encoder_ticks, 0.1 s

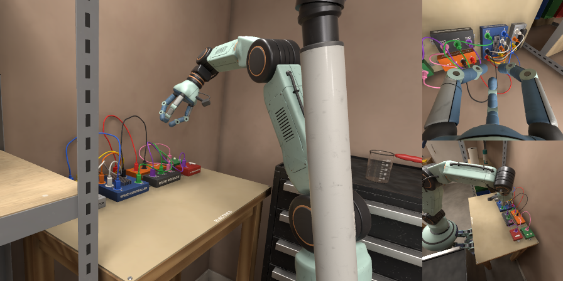R joints 31 15 68 41 88 -94, 521 -121 236, 28 49 -82, 40 72 57, 23, tips 0 -19 147, 17 10 147, -17 10 147. Torso joints 127. Base. Camera -112 595 356, 53 -83 -19, -83 -55 8
2402,2221,2827,2513,3044,980,23,0,-19,147,17,10,147,-17,10,147,127,0,0,2048

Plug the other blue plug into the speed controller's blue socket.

2416,2234,2798,2515,3066,979,23,0,-20,147,17,10,147,-17,10,147,127,0,0,2048
